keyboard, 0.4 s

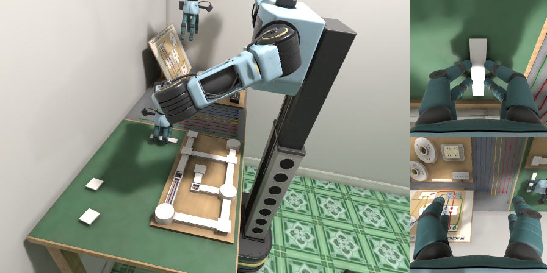R -38 297 1123, 0 100 0, -15 0 -99, 112, tips 19 -66 131, 19 66 131, -19 66 131, -19 -66 131. L -111 643 791, 0 100 0, 17 0 99, 18, tips 19 16 130, 19 -18 131, -19 -18 131, -19 17 130. Base. Camera 658, 6 62 79, 99 -10 0

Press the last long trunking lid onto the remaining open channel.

L> d1 r36 s2 q3 x15 thumb 0 1 1 ring 0 1 1
